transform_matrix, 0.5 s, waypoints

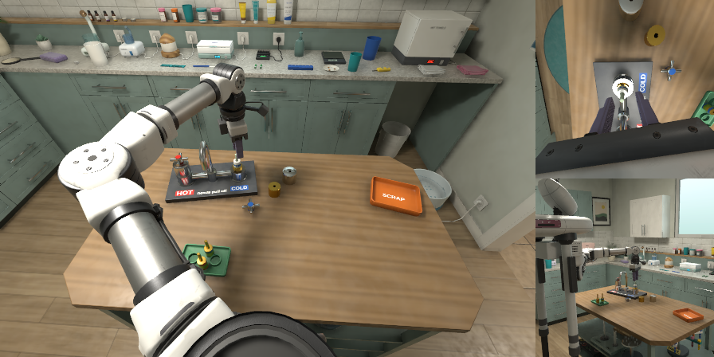R 837 42 993, 1 -1 -100, -97 -26 0, 38. Base. Head -4 46. Camera 250 -6 1460, 70 -5 -72, -8 -100 0
matrix: 0.255 -0.967 0.005 0.837 -0.967 -0.255 -0.010 0.042 0.011 -0.003 -1.000 0.993; gripper: 0.038
base: 0.000 0.000 0.000
head: -0.078 0.798

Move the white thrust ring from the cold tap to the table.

matrix: 0.256 -0.967 0.008 0.842 -0.967 -0.256 -0.006 0.050 0.008 -0.007 -1.000 0.952
